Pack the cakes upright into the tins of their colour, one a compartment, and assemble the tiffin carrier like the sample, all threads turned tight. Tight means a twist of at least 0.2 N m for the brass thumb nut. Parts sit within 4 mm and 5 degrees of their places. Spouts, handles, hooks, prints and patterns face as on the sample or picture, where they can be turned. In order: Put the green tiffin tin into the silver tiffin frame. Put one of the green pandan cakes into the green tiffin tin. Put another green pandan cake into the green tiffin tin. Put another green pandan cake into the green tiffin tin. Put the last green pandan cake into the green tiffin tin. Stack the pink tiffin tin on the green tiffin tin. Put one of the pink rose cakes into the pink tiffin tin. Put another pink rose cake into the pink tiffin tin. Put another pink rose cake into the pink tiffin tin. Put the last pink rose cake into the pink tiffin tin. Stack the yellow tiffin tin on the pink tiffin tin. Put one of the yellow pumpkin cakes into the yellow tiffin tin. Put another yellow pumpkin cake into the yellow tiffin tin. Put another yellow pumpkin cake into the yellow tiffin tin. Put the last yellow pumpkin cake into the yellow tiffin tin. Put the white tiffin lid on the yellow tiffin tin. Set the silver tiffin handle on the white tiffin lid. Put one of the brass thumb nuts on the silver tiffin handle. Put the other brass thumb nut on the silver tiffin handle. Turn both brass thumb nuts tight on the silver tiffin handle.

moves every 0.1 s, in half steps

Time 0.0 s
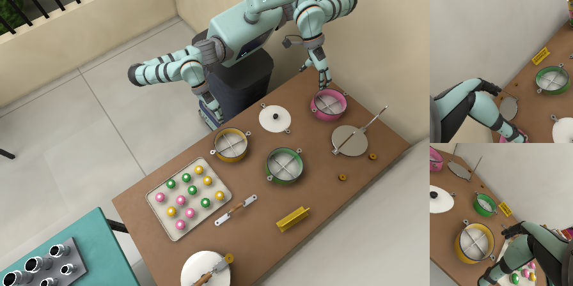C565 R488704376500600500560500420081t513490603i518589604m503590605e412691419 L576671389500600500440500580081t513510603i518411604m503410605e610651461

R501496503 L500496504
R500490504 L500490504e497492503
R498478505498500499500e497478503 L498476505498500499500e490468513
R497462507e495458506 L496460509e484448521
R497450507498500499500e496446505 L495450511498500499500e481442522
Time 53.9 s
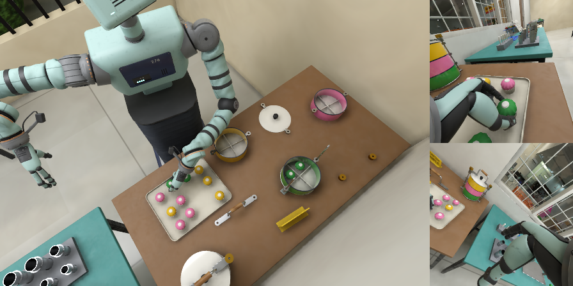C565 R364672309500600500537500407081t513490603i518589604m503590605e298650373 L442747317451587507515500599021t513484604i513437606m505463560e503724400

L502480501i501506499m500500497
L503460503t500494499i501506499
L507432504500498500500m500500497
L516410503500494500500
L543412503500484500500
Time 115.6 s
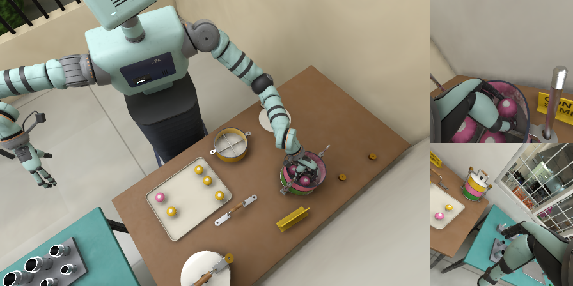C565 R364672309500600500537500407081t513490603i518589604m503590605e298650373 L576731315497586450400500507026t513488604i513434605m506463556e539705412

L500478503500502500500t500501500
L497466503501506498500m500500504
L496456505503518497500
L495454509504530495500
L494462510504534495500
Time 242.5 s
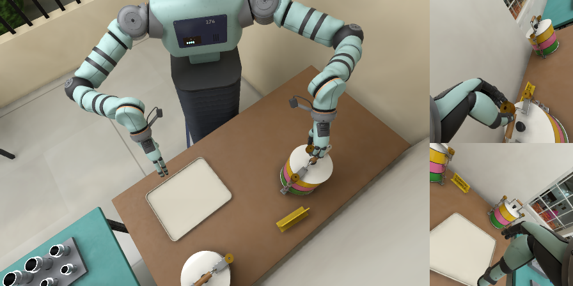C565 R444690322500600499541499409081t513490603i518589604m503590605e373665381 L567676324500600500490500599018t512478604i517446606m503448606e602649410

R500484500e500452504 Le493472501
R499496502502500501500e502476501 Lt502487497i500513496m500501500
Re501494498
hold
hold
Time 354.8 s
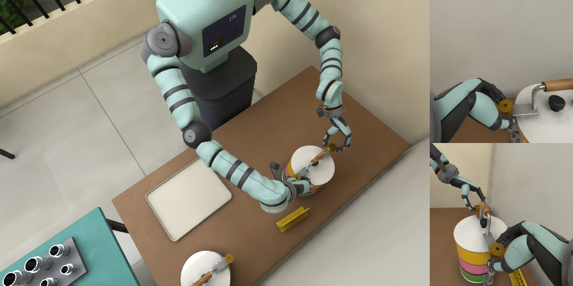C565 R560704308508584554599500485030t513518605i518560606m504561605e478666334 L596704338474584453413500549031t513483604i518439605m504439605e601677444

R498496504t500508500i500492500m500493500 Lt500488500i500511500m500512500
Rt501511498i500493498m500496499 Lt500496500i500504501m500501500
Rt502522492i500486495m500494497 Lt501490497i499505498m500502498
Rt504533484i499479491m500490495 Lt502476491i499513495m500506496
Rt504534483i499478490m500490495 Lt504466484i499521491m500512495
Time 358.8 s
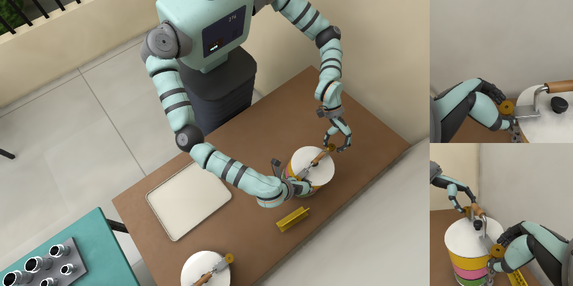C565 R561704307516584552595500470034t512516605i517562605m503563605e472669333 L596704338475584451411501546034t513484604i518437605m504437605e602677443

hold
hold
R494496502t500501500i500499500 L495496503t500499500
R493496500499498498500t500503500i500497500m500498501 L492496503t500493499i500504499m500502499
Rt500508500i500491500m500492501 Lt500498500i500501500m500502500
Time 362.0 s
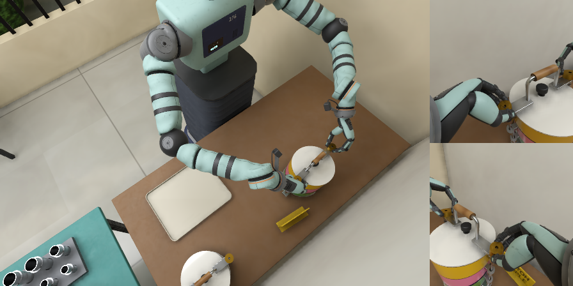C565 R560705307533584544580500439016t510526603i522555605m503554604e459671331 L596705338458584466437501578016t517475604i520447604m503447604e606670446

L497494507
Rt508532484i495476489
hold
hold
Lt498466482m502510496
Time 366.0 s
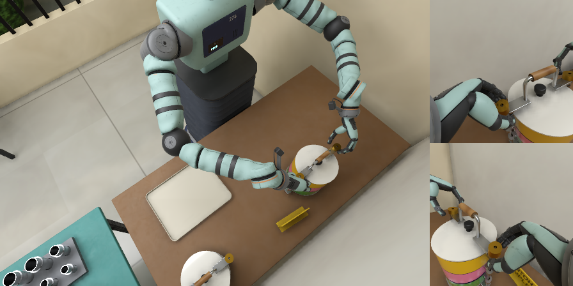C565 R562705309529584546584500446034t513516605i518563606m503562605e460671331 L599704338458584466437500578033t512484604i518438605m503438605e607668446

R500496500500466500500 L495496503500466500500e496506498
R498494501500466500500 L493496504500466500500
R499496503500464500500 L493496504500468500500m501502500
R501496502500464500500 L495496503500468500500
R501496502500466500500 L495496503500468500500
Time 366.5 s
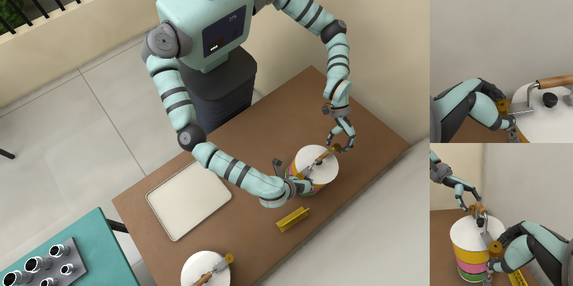C565 R562704309512584553597500477034t513516605i518563606m503562605e473667333 L598704338470584454416500554033t512484604i518438605m503437605e605672445

R500496504498476501500 L496496505500478500500m501502499
R499496506498490501500
hold
hold
R499496506t500501500i500499500 L502498503
R501496509t500503500i500496500m500497500 L508498502499498498500t500497500m499501500
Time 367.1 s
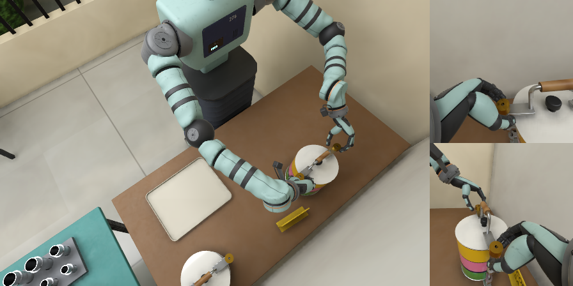C565 R562704309508584554599500485033t513516605i518562606m503562605e480664334 L599704338473584452413500549034t512484604i518437605m504437605e604673445

R501496509499500498500t500509500i500490500m500492500 L507496503t500492500m499500500
Rt500507500i500492500m500493500 Li500501500
Rt501510498i500493498m501497499 Lt501492498i500507499m500504499
R497496502t502520493i500487495m501495498 Lt500499500i500502500m500502500
Rt504532485i499479491m501491496 Lt500502500i500506500m500507500
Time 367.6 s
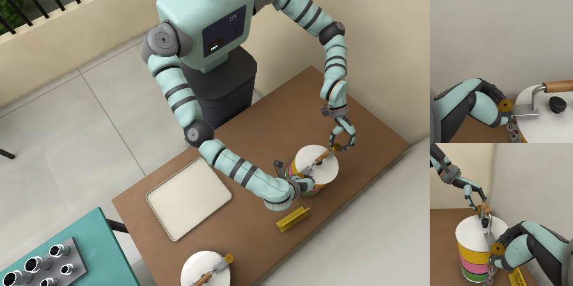C565 R563704310508584554599500485020t513524604i518556605m504556605e479665334 L600704339474584452412500548023t513476604i518441605m503440604e604673445

Rt503532484i499478490m500490495 Li500499501m500510501
Rt503533484i499476490m500488495 Lt501488497i500508498m500503499
Rm500487495 Lt503474490i499516494m500505497
Rm501488496 Lt504465483i499522491m501507495
Lt503470487i499519493
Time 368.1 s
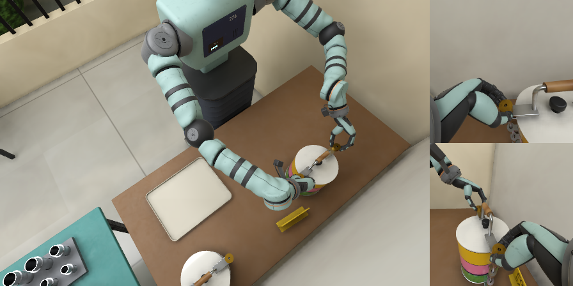C565 R563704310509584553599499485018t513525604i513555605m502556604e479665335 L600704339474584452412500548018t513475604i518443605m503445604e604673445

Lt502475490i499517494m500506498
Lt503472488i499520493m500507498
Lt503468485i499522492m500508498
Lt502474489i500517494m501505498
hold
R496496500501502502500 L498498501502504499500t503472487i500520492m501507497
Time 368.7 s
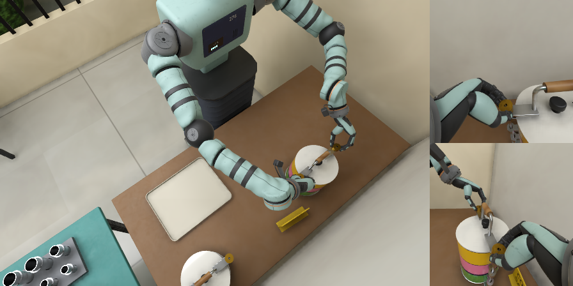C565 R563704310509584553599499485018t513525604i514555605m503556604e479665334 L600704339474584452412500548018t513475604i518443605m503445604e604673445

R496496500501512502500t502533484i503476490 L500496500502516499500t502475489i499518494m500506498
R493496500500524500500 L500496500500530500500t502471487i499520493m500507498
R493496500500530500500 L500496500500536500500t503468484i499522491
R493496500500532500500 L500496500500536500500t502467483i499524490m501507497
R494496502500532500500 L499496498500538500500
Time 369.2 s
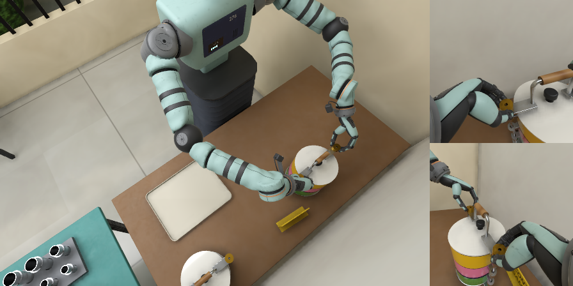C565 R563704310519584550593500464017t510525604i516554605m504556605e469669332 L600705338463584461427500568017t515474604i520443605m503446604e607669446

R494496502502528499500e466502491 L499496498500536500500
R494496502502518499500 L500494500498522501500t500468484i492521491
Rt507532484i501478490m500486494
hold
Li491523490m501506499
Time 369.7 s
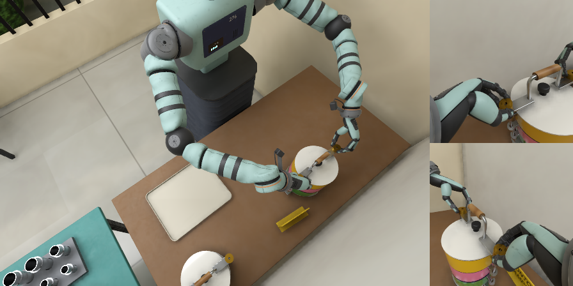C565 R563704310526584548588500452017t508526603i516554605m503557605e464669331 L600705338457584467439500579015t517473604i525444605m503446602e607667446

R496496498499502498500 L498494504500502500500
R494496499499512498500t509532484i501479491 L498494504500514500500
R496496500500522500500 L499494503500526500500
R496496500500526500500 L499494503500530500500t499469483i488523489
R496496500502524499500t510532484i493488494m501484493 L498496501500530500500t501469483i488517493m501508497
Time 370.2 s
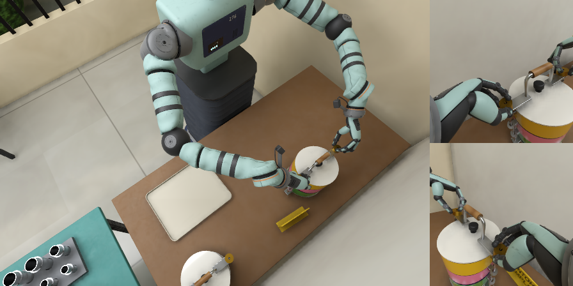C565 R563704310532584544581500441010t508528603i522541601m503560606e460669330 L600704339453584474451500587011t513468602i527447604m501443605e607666445

R497500499502514499500t511532483i495499500m501478490 L499500498500520500500t504471484i490520492m502514495
R499500498500506500500t512532484i496499501m501475489 Lt506475486i491524490
R498504494t512530484i498496499
hold
Rt508529485i499498500m506475489 Lt504474486i488520492m503515495
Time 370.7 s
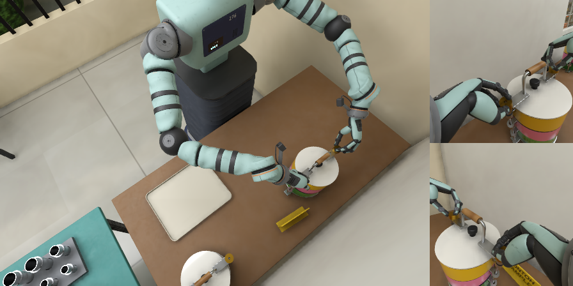C565 R563703311536583542577499436000t517537601i518541601m498558606e459669330 L600704339450584477459501591007t513465601i529447605m501443605e607666443

Rt500520489i499491496m506484494 Lt504475486
Rt498512495i499497499m506488496 Lt502484492i489515494m503511496
Rt496494502i499508502m504496498 Lt501504500i490503498m503504498
Rt494481503i498516502m501504498 Lt500519503i492494499m503498499
Rt494478503i500518502m501505498 Lt501521503i492493499m503497499
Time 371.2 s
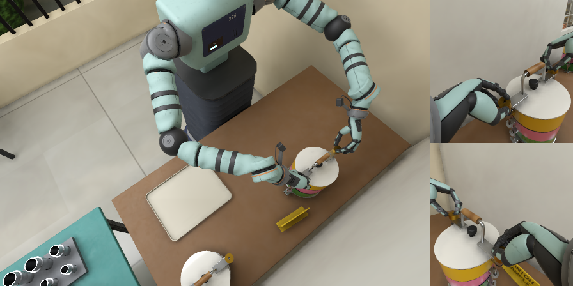C565 R563703310536583542577499436005t518535601i519548603m502559606e459669330 L600704338450584477460501592015t513468602i525443605m499439605e607666443

Rt493475503i500519503m501505499 Lt500518503i492494500m504498500
Rt495484501i498513501m501503500 Lt500508501i491496500
Rt499496500i499502500m501500500 Lt500502500i491497500m506503500
Rt501502500i499497500m500499500 Li490498500
Rt501504500 Li489498500m507505500
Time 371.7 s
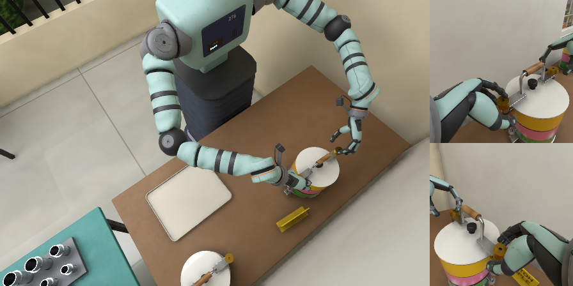C565 R562704310535584542577500436038t512513604i518565605m504563605e459670330 L600703338450584477460501592036t513484604i524438605m498433605e607666443

Lm508507500
Li488499500m508508500
L501506497i487500499m509509499
R502498492 L502506492m509510499
R502500485 L502506485i486500499m509511499
R501500487 Li489498499m506514498
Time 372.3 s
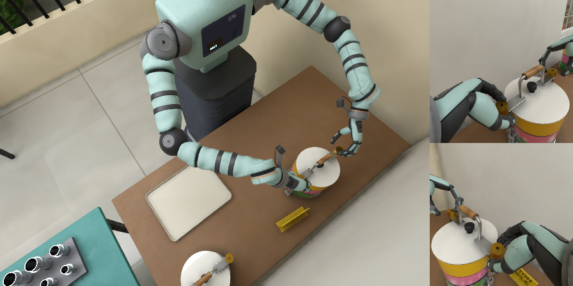C565 R562704308535584542577500436034t513516604i517563606m503563605e460669330 L599702336450584477460502592032t513484604i516443604m507435606e606666441

Li491494501m502511498
L506514506i492491501m500506498
Li492489502m497501499
Li493486502m496500499
Li494485502
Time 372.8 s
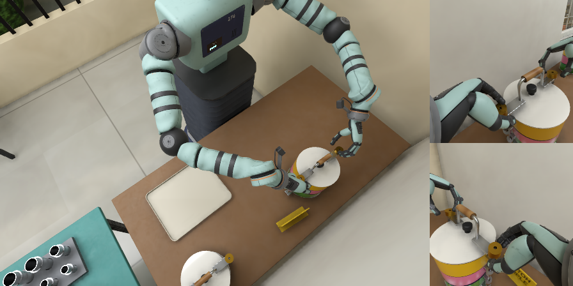C565 R562704307535584542577500436034t513516604i517563606m503563605e460669330 L599702335450584477460502592031t513484604i513445604m505436606e606666441

Li495484501
Li496483501
R507500500 Li497482501m499503499
R509500499 Li497481501
R509500499 L508516505i498480501m499504499
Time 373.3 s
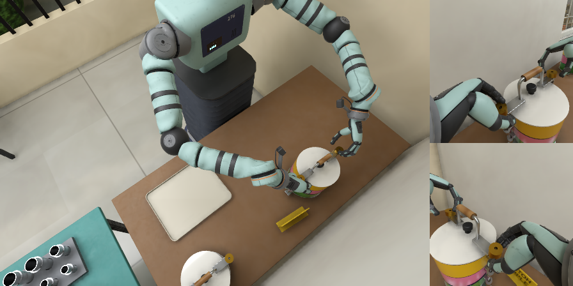C565 R563704308535584542577500436034t513516604i517563606m503563605e461669330 L599702336450584477460502592032t513484604i514443604m504435606e606666441

R506500498 Li498479501
Li499479501m500505499
Li499477501m500506499
Li499477500
L504512502t500501500i499475499
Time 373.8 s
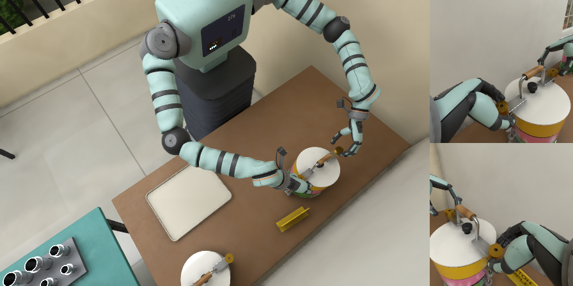C565 R564705307535584542577500436034t513516604i517563606m503563605e462669330 L600704336451584477460501591040t513484604i515427606m504435606e606666441

R502498506 L494488502i501500499
L493476504i503513501m500504499
Rt500502500 L503482501i503515501m500503499
L511494498500494500500i502510500e497490488
R498498504 L509506499500480500500m500501499
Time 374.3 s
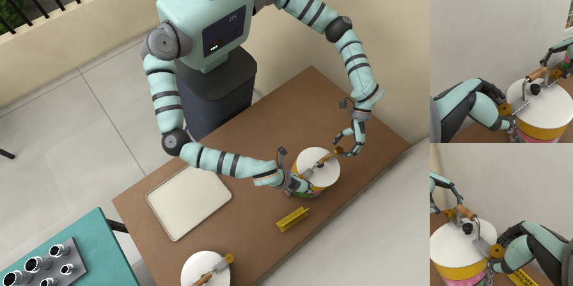C565 R564705308535584542577500436034t513516604i517563606m503563605e461669330 L601702335451584477458500591035t513485604i517435605m503440604e606664440

R499498503 L501510502500474500500m500498500
L498506504500484500500i500501500m500496501
L499500503
hold
Lt500498500i500501500m500501500
Lt500493499i500504499m500502499
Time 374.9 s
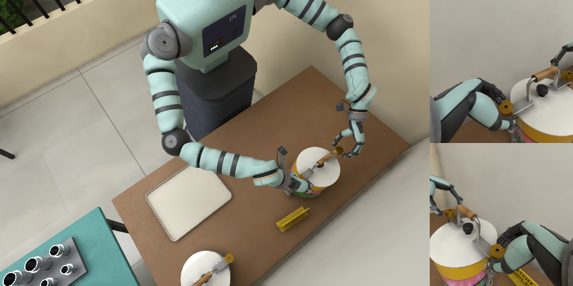C565 R564705308535584542577500436034t513516604i517563606m503563605e461669330 L602703335454584471447500585035t513485604i518437605m503437605e607664442

R498498501498496501500 L498498504500494500500t500498500i500501500m500501500
R500498500498484501500 L498502504500482500500t500501500
R501496502500474500500 L496504505500472500500
R501496502500470500500 L495502503500468500500
R501496502500470500500 L495498503500466500500
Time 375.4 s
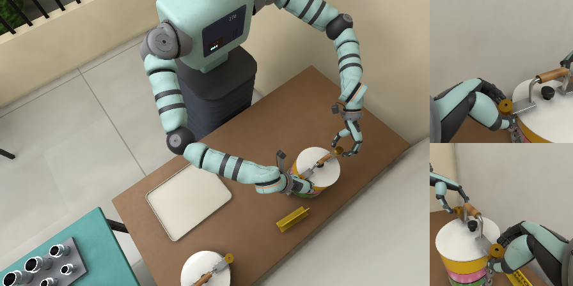C565 R564705308527584547587500450034t513516604i517563606m503563605e466669331 L602705335460584463432500573033t513483604i518438605m503438605e607665443

R501496502500472500500 L495496503500466500500
R499496503500472500500 L497496502500466500500
R498498501500472500500 L497498502500468500500
R499496503500476500500 L495498503500468500500
L495496503500466500500
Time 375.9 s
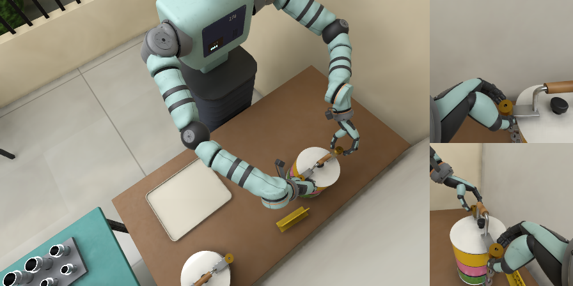C565 R564705308514584553597500475034t513516604i517563606m503563605e477665334 L602704335474584453412500548033t513484604i518438605m503438605e605669442

R498496504500496500500 L494496502500466500500e486510478
L495498503499466498500
L494496502499472498500
R498496501
L499498503500496500500
